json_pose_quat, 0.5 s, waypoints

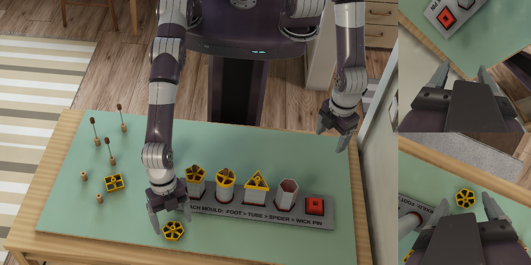R 690 -113 922, 28 18 -94, 55 -84 0, 80. L 432 295 1043, 0 0 -100, -76 -65 0, 69. Base. Camera 1287 50 2018, -64 -10 -76, -15 99 0
{"right": {"position": [0.690, -0.113, 0.922], "rotation": [0.046, -0.945, -0.283, -0.160], "gripper": 0.080}, "left": {"position": [0.432, 0.295, 1.043], "rotation": [0.001, 0.907, -0.420, 0.001], "gripper": 0.069}, "base": [0.000, 0.000, 0.000]}

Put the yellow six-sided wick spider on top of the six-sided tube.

{"right": {"position": [0.692, -0.113, 0.881], "rotation": [0.046, -0.944, -0.283, -0.162], "gripper": 0.040}}
